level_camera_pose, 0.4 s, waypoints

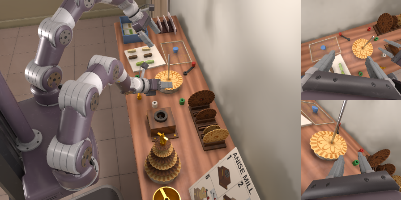R 46 936 963, 77 46 45, 64 -60 -47, 43. L -8 809 1168, 57 81 -12, -32 8 -94, 94. Base. Camera 1035, -2 73 68, 100 3 0
R512734491577546545564440453043 L498702542557581488468508406094 B500500500

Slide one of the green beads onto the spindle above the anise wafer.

R519736488581551529551464422043
